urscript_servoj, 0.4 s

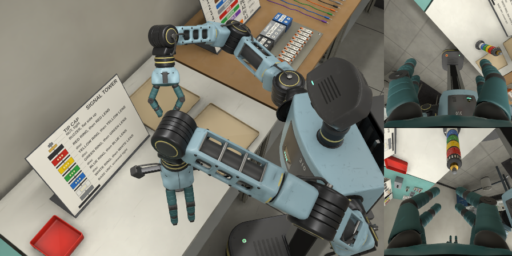R joints 85 73 -58 102 -55 90 45, 446 -244 371, 8 64 -77, -99 13 0, 28, tips 18 -22 131, 19 22 131, -19 22 131, -19 -22 131. L joints 151 6 -133 55 -26 106 -57, 469 99 515, 0 0 -100, 0 -100 0, 112, tips 19 66 131, 19 -66 131, -19 -66 131, -19 66 131. Torso joints 709. Base. Camera 517 513 1331, -11 -57 -81, -98 19 0
servoj([1.4749, 1.2698, -1.0049, 1.7749, -0.9621, 1.5727, 0.7806]) # right
rq_move(191) # right
set_thumb([0.018, -0.022, 0.131]) # right
set_index([0.019, 0.022, 0.131]) # right
set_middle([-0.019, 0.022, 0.131]) # right
set_ring([-0.019, -0.022, 0.131]) # right
servoj([2.6315, 0.1119, -2.3287, 0.9590, -0.4541, 1.8547, -0.9895]) # left
rq_move(0) # left
set_thumb([0.019, 0.066, 0.131]) # left
set_index([0.019, -0.066, 0.131]) # left
set_middle([-0.019, -0.066, 0.131]) # left
set_ring([-0.019, 0.066, 0.131]) # left
set_torso([0.709])
set_base([0.000, 0.000, 0.0000])

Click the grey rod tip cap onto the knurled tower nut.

halt
